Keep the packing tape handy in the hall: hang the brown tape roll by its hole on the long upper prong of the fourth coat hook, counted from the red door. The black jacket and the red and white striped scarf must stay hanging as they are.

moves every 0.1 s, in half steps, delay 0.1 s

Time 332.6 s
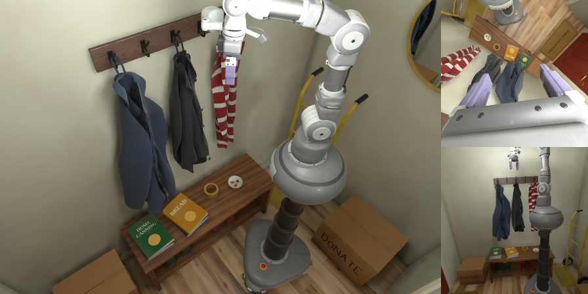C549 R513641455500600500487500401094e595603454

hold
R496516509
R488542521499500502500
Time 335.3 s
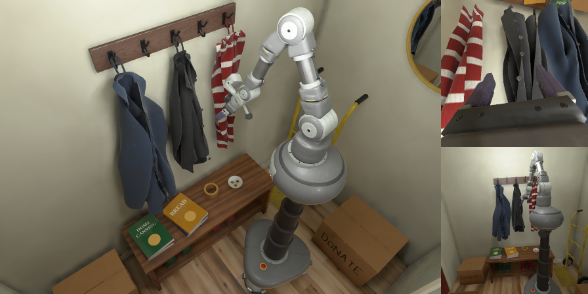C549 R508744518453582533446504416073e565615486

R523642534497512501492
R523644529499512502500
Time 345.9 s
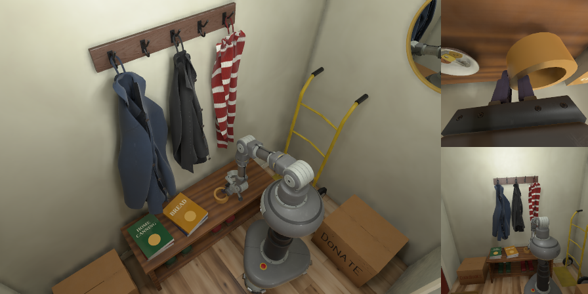C549 R516938530455582536438500422018e544807523

R526472475
hold
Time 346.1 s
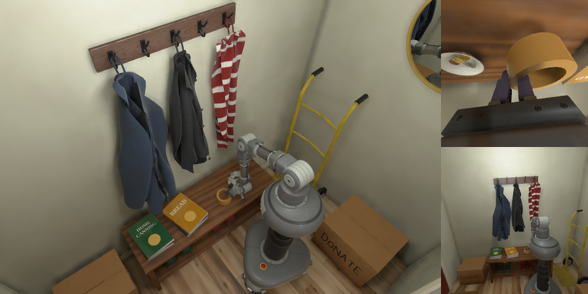C549 R521935527455582536438500422018e545805524

hold
R500498500
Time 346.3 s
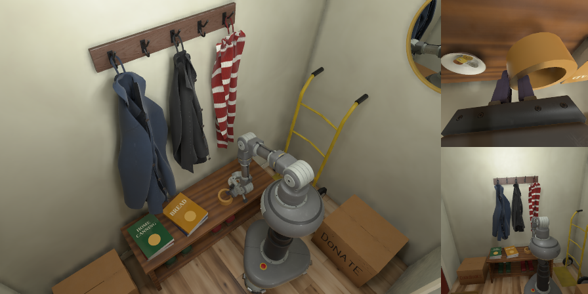C549 R522933525455582536438500422018e545803525

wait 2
R500496500
R500488500e504490502
R500474500e504476502
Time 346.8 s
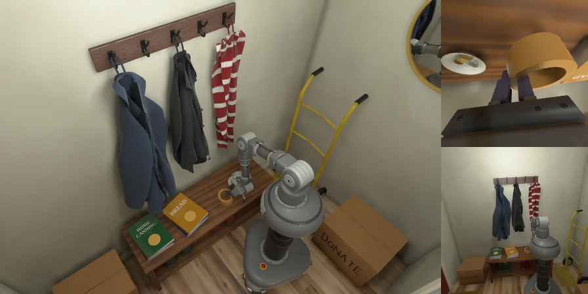C549 R522933525455582536438500422018e545803525

R500458500e504460502
R501446498e502448501
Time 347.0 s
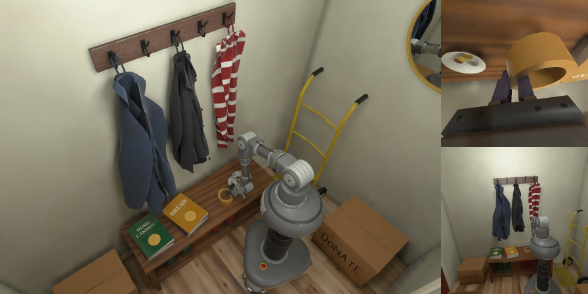C549 R522932525455582536438500422018e545802525

R501434498e499436502
R500428500e498432504
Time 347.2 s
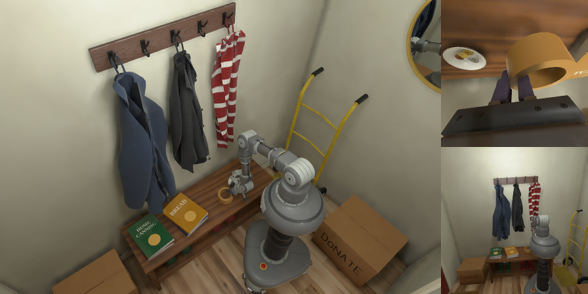C549 R522928525455582536438500422018e545798525

R500436500e499438502
R500442500e499444502
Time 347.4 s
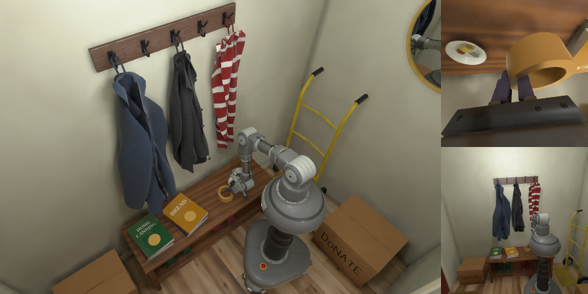C549 R522922525455582536438500422018e545792525

R500448500e500450500
R500450500e502452501
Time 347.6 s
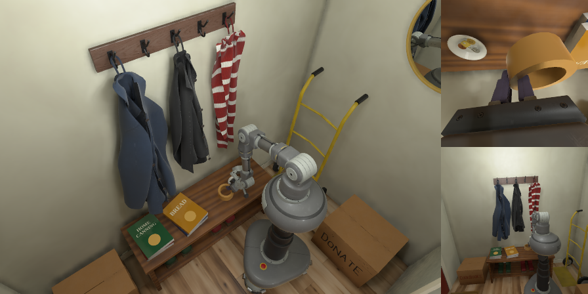C549 R522917525455582536438500422018e545787525

R500448500e502450501
R500450500e502452501
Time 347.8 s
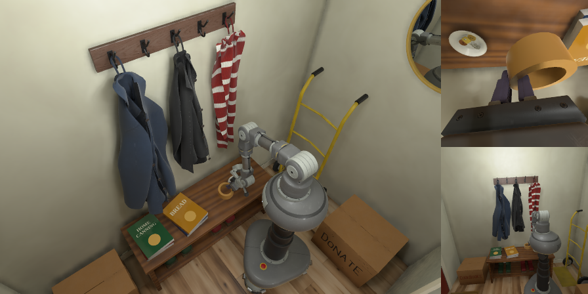C549 R522913525455582536438500422018e545783525

R501452498e500452500
R503452499e500452500
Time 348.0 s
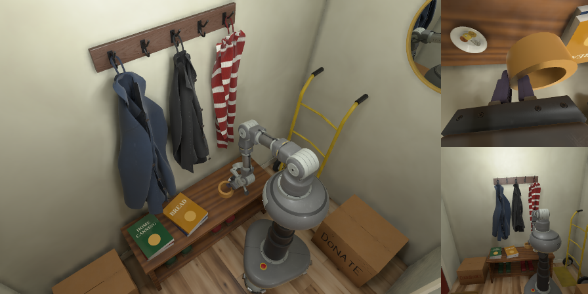C549 R522909525455582536438500422018e545779526

R502450501e500452500
R500450500e502452501
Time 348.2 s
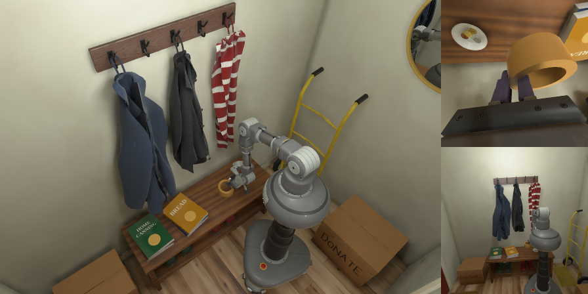C549 R522904525455582536438500422018e545773525

R500450500e502452501
R500450500e502452501
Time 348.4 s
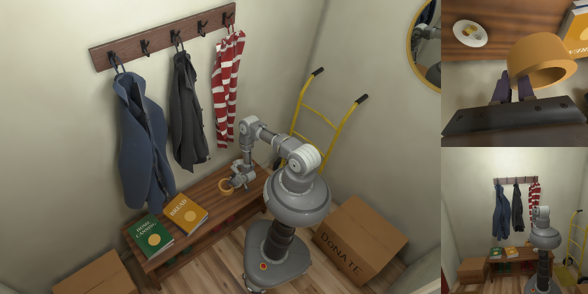C549 R522901525455582536438500422018e545771525

R500450500e502452501
R500456500e503458499
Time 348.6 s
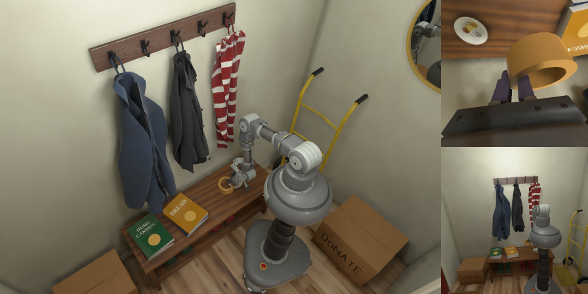C549 R522897525455582536438500422018e545767525

R500468500e504468497
R501482498
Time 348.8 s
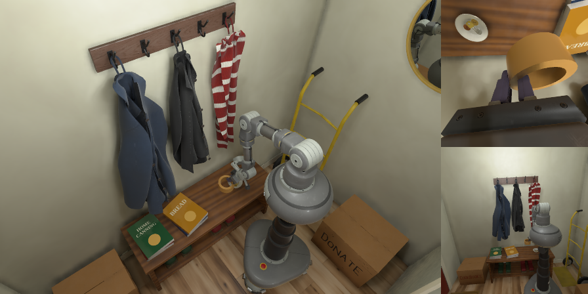C549 R522893525455582536438500422018e545763525

hold
hold
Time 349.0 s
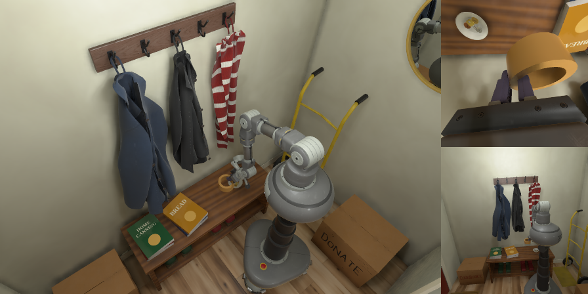C549 R522891525455582536438500422018e545761525

hold
R496466503
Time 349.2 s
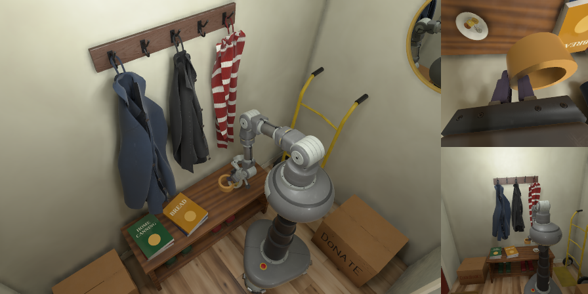C549 R522891525455582536438500422018e545761525

R491434505
R488396507
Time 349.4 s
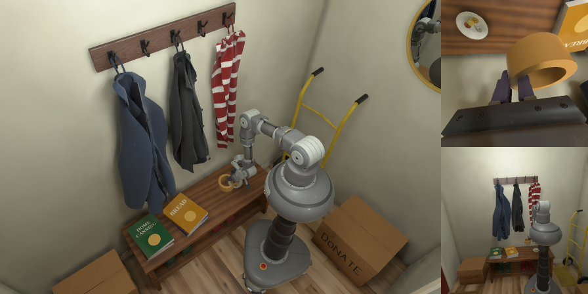C549 R522889525455582536438500422018e545760525

R486376511
R485362513
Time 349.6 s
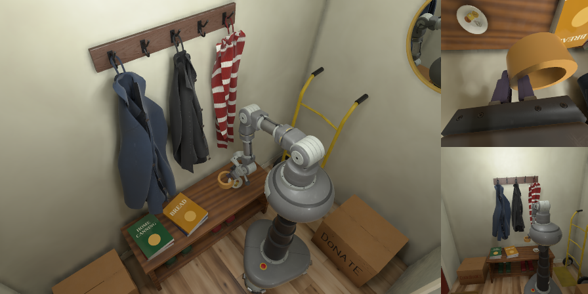C549 R521878526455582536438500422018e543748527

R484356514e503356504
R486352515e511350496
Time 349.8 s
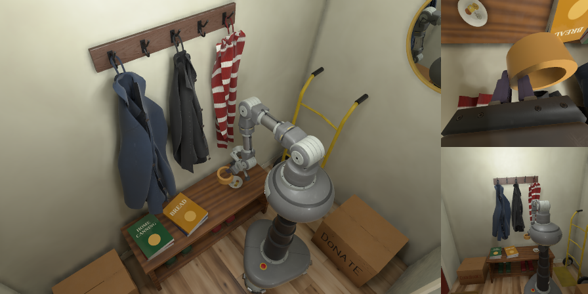C549 R520869527455582536438500422018e543742527

R486352515e519350489
R488350516
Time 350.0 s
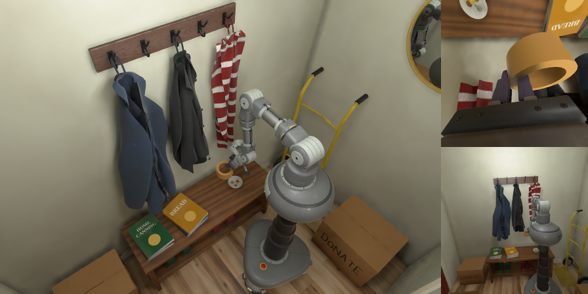C549 R519857528455582536438500422018e543730527

R488352514
R490352515
